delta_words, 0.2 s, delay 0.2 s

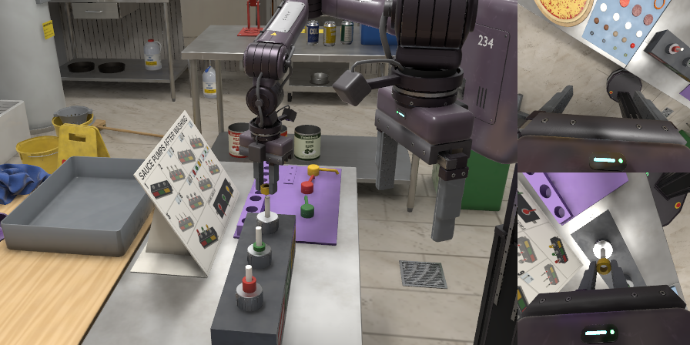R 6 575 1110, 0 100 0, 83 0 -55, 25. L 164 305 546, 0 100 0, -29 0 96, 110. Base. Camera 1601, -1 44 90, 100 2 0

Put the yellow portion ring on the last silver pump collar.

R right 1 down 12 away 3 tipaway 0 close 6 L right 0 B500500500
